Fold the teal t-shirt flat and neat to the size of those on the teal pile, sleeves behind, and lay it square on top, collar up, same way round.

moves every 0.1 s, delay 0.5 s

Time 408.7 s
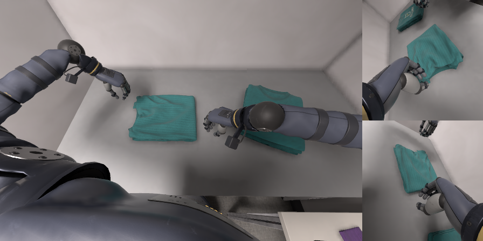C557 R530617315500600500429500571015t515532624i521562625m504563625r487563622l472565610e623558271 L430616357490599499401490493012t515467624i521440625m504440625r487439621l473437610e375568289 E517557

R497501502500518500500t500498500 L532501513501503500500m500498500
R497501502500518500500t500498500i500502500m500502500r500502500l500502500 L532501513501503500500t500503500i500497500m500497500r500497500l500497500
R496501502500517500500 L531502511500503500500
R496501503500517500500t500498500i500502500m500502500r500502500l500502500 L531502511500503500500t500503500i500497500m500497500r500497500l500497500
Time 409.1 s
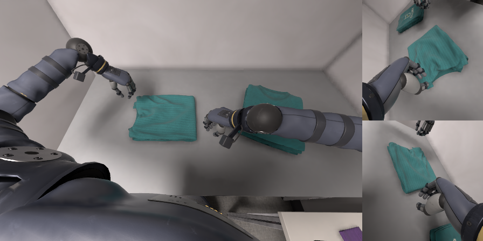C557 R530617315500600500437500577017t515531624i521563625m504563625r487564622l472566610e622560272 L435616359490599499401490495014t515468624i521438626m504438625r487438621l473436610e380574295 E517557

R496501503500518500500i500502500 L530502510501503500500i500498500
R496501503500518499500t500497500i500503500m500502500r500502500l500502500e483506516 L529502509501503500500t500503500i500498500m500497500r500497500l500497500
R496501503500518499500t500498500i500502500e481503517 L528502507500503500500
R495502503500518500500t500498500m500502500r500502500l500502500 L528502507500503500500i500498500m500498500
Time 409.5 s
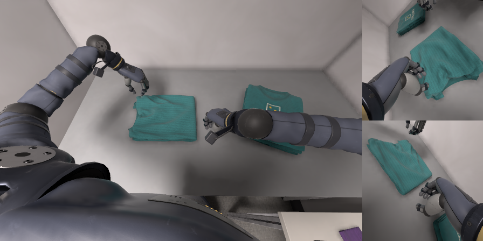C557 R529618316500600500462500592022t515528624i521565625m504566625r487566622l472568610e618564277 L450617366490599500401490499021t515471624i521435626m504435625r487435621l473433610e390582304 E517557

R495502503500518500500 L528502506501502500500
R495502503499518500500i500501500 L528502504501502500500t500501500r500499500l500499500
R494502504499518500500 L528503504
R493503504499518500500t500499500 L529504504500501500500
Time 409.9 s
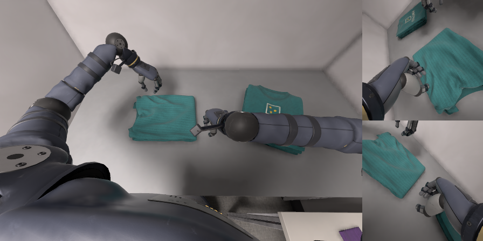C557 R527618317500600500488500599027t515526624i521568625m504568625r487568622l472570610e611567283 L463618371489599500401489504027t515474624i521432626m504432625r487432621l473430610e401586313 E517557

R492504505498518501500e477505512 L530504503
R491504505498519501500m500501500r500501500l500501500e477494515 L530504502500501499500i500499500m500499500l500499500
R491504505499519500500e476486517 L530504502
R490504505499518500500i500501500e477484516 L529504502501502500500t500501500r500499500
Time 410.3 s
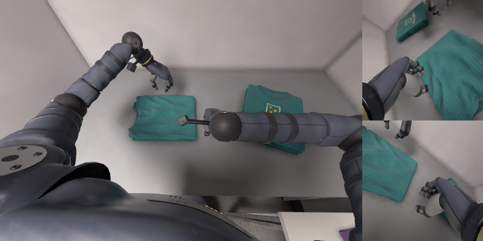C557 R525619319499600499516501599030t515524624i521569625m504570625r487570622l472572610e602571288 L476619374489599501401489507030t515475624i521430626m504430625r487430621l473428610e411587318 E517557

R491505505499518501500e476483514 L527504502
R492505505499519501500t500499500e477484512 L526504502500501500500
R492505505499519501500e479486510 L523506501500501500500
R493506504498519501500m500501500l500501500e479485509 L521506500t501501500l500499500
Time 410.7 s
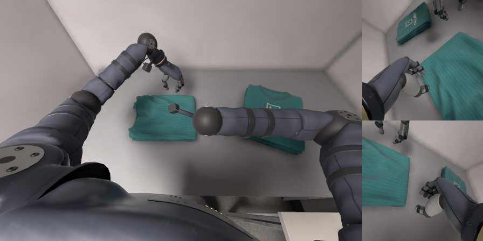C557 R521621321497600497544504590031t515524624i521570625m504570625r487570622l472572610e592573294 L489621375489599501401489509031t515476624i521430626m504430625r487430621l473428610e421589323 E517557

R495507503498518501500e482486507 L518506500500501499500
R496506503499518501500e485493505 L514506501500502499500
R498506503499516501500e489504502 L510507500
R499507502499512501500e494515499 L507507500
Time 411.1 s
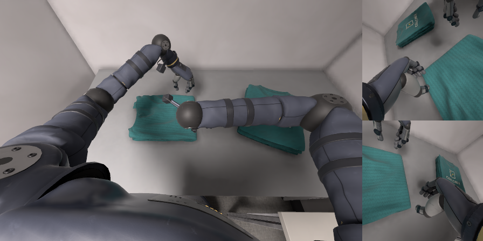C557 R517623323496600497567505574032t515523624i521571625m504571625r487571622l472573610e582566300 L501623376489599501401489511032t514477624i521429626m504429625r487429621l473427610e431589326 E517557

R500508501500509501500e498519497 L506508500
R500510500500506500500e498518497 L505509499
R500510501500505500500e498515497 L504510499
R500511501500505500500e498516496 L503511500
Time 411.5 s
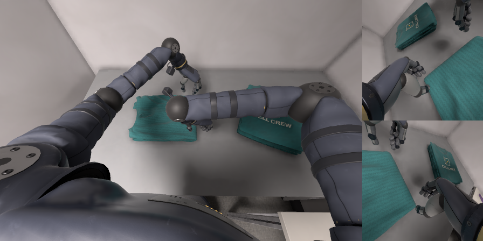C557 R515626325493600496584508554033t515523624i521571625m504571625r487571622l472573610e573561303 L509626377490599501401490512033t515477624i521429626m504429625r487429621l472426610e438589327 E517557

R500512501500505501500e498516496 L503511500
R500512501500504501500e498515496 L503512500
R500510500500504500500 L502511500
R500509500500504500500 L501509500
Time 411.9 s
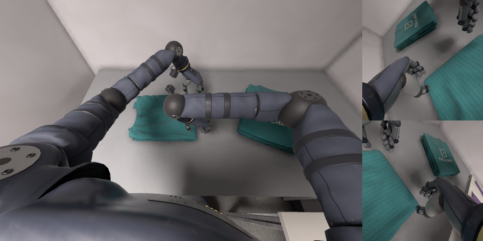C557 R514629325491600496592509538033t515523624i521571625m504571625r487571622l472574610e572568302 L512629377490599501401490513033t515477624i521429626m504429625r487429621l472426610e440590327 E517557

R500507500 L500507500
R500505500500501500500 L500505500
R500502500500501500500 L500502499
hold
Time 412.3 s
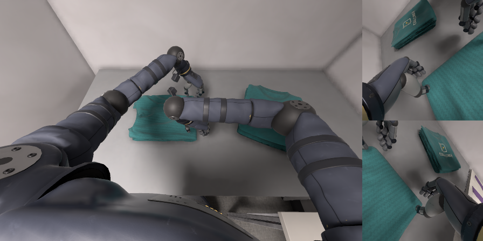C557 R514635326490599497595510531033t515523624i521571625m504571625r487571622l472574610e571574301 L514635377490599501401490513033t515477624i521429626m504429625r487429621l472426610e442592326 E517557

R500500500
hold
R501501500 L500501500
R502504500 L502504500
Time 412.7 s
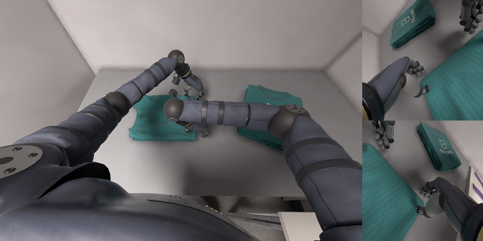C557 R514638326490599497596510527033t515523624i521571625m504571625r487571622l472574610e570577300 L514638377490599501401490513033t515477624i521429626m504429625r487429621l472426610e443593325 E517557

R503507499 L503507500
R503509499 L504509500
R503510500 L504510500
R502510500 L502510500
R500509499 L500509500
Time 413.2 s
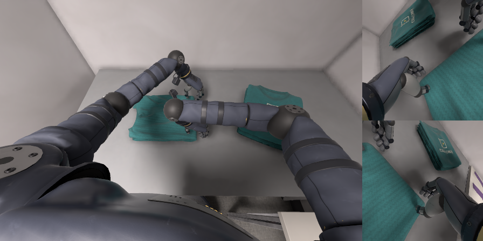C557 R514638326490599497596510527033t515523624i521571625m504571625r487571622l472574610e570577300 L514638377490599501401490513033t515477624i521429626m504429625r487429621l472426610e442593325 E517557

R499509500 L499509500
R499508500 L500508500
R500506500 L500507500
R500506500t501499500 L500506500
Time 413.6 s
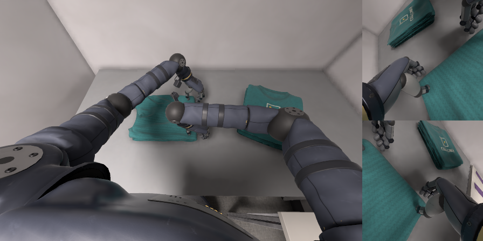C557 R515642326490599497596510527033t515523624i521571625m504571625r487571622l472574610e571579299 L515642377490599501401490513033t515478624i521429626m504429625r487429621l472426610e444594325 E517557

R500504500
L499504500t500499500
Rt501499501
R500503500
